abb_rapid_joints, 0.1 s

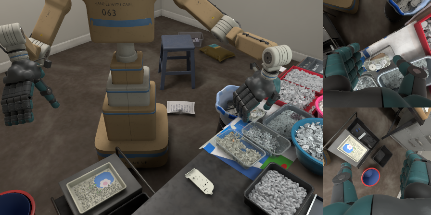R joints 36 27 100 39 -101 33, 643 -250 874, 43 22 -88, 89 -26 37, 156, tips 0 -96 181, 43 93 184, 14 93 184, -14 93 184, -43 93 184. L joints 39 51 54 42 -107 -93, 527 594 774, -14 -2 -99, -24 97 1, 97, tips 0 63 181, 43 -60 184, 14 -60 184, -14 -60 184, -43 -60 184. Torso joints 418. Camera 1357 188 1457, -78 1 -63, 1 100 0
T_ROB_R: MoveAbsJ [36.1,27.5,100.2,38.7,-101.0,33.0], vmax, fine, tool0;
T_ROB_R: g_MoveTo 156.4;
T_ROB_R: Set_thumb [0.0,-95.9,180.6];
T_ROB_R: Set_index [42.7,93.0,183.6];
T_ROB_R: Set_middle [14.2,93.0,183.6];
T_ROB_R: Set_ring [-14.2,93.0,183.6];
T_ROB_R: Set_little [-42.7,93.0,183.6];
T_ROB_L: MoveAbsJ [39.1,50.5,53.8,42.0,-107.3,-92.6], vmax, fine, tool0;
T_ROB_L: g_MoveTo 97.4;
T_ROB_L: Set_thumb [0.0,63.0,180.5];
T_ROB_L: Set_index [42.7,-60.2,183.7];
T_ROB_L: Set_middle [14.2,-60.2,183.7];
T_ROB_L: Set_ring [-14.2,-60.2,183.7];
T_ROB_L: Set_little [-42.7,-60.2,183.7];
Set_torso [417.6];

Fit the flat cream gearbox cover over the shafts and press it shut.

T_ROB_R: Set_thumb [0.0,-95.8,180.6];
T_ROB_R: Set_index [42.7,92.8,183.7];
T_ROB_R: Set_middle [14.2,92.8,183.7];
T_ROB_R: Set_ring [-14.2,92.8,183.7];
T_ROB_R: Set_little [-42.7,92.8,183.7];
T_ROB_L: MoveAbsJ [39.0,50.3,53.6,41.8,-106.9,-92.7], vmax, fine, tool0;
T_ROB_L: g_MoveTo 98.2;
T_ROB_L: Set_thumb [0.0,63.6,180.5];
T_ROB_L: Set_index [42.7,-60.6,183.7];
T_ROB_L: Set_middle [14.2,-60.6,183.7];
T_ROB_L: Set_ring [-14.2,-60.6,183.7];
T_ROB_L: Set_little [-42.7,-60.6,183.7];
